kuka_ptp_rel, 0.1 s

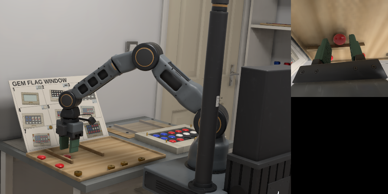R joints -33 44 85 0 51 114, 500 287 44, 0 0 -100, -99 -16 0, 43. Torso joints 471. Base. Camera -876 1197 561, 72 -67 -18, -67 -74 7

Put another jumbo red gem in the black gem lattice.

PTP_REL {A1 0.02, A2 0.38, A3 -0.04, A4 0.01, A5 -0.35, A6 -0.02}
